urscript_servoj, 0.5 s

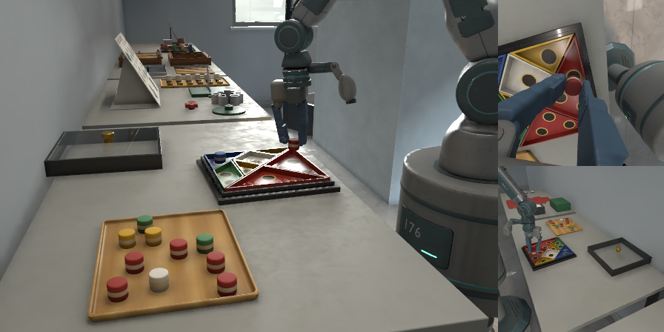R joints 49 19 126 -1 40 -98, 291 -304 73, -7 5 -100, -76 64 8, 26. Torso joints 106. Base. Camera 854 653 394, -38 -86 -33, -91 41 0
servoj([0.8540, 0.3270, 2.1923, -0.0225, 0.7025, -1.7104])
rq_move(182)
set_torso([0.106])
set_base([0.000, 0.000, 0.0000])

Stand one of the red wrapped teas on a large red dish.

servoj([0.8552, 0.3561, 2.2060, -0.0228, 0.6587, -1.7102])
rq_move(198)
set_base([0.000, 0.000, -0.0002])
